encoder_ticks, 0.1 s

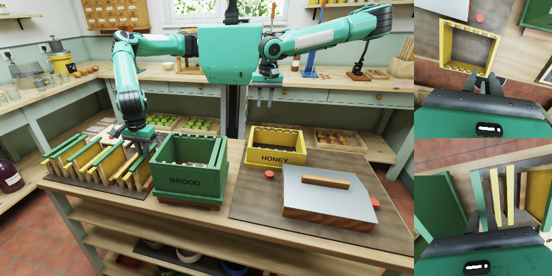R joints 100 23 -122 65 -69 69 36, 740 -200 136, 0 0 -100, 0 -100 0, 17. L joints 116 51 -112 125 -78 80 74, 465 213 261, 0 0 -100, 8 -100 0, 30. Torso joints 663. Camera 1273 218 587, -81 -25 -52, -28 96 -4
3181,2306,657,2787,1266,2827,2453,17,3364,2625,777,3468,1161,2959,2895,30,663

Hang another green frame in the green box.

3209,2311,667,2797,1274,2855,2455,0,3364,2626,777,3469,1161,2959,2895,30,663
